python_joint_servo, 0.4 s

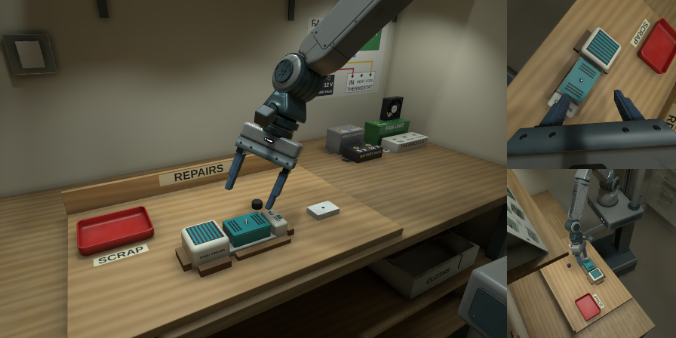R joints -31 37 9 101 30 32 57, 464 415 105, -3 42 -91, 69 67 28, 74. Torso joints 566. Base. Camera -19 617 387, 84 -36 -41, -40 -92 0
arm.servo_j([-0.544, 0.645, 0.159, 1.758, 0.522, 0.560, 0.995])
arm.gripper.move(0.074)
torso.move(0.566)
base.move(0.000, 0.000, 0.000)

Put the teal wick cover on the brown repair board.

arm.servo_j([-0.362, 0.675, 0.367, 1.903, 1.015, 0.410, 1.154])
